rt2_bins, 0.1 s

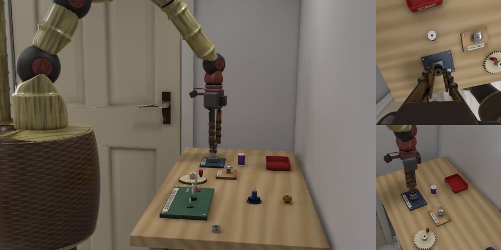R 643 -92 95, 1 0 -100, -83 -56 -1, 22. Base. Camera -414 -1369 453, 58 79 -18, 81 -59 0

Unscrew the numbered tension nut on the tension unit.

0 128 128 128 127 129 171 230 128 128 128
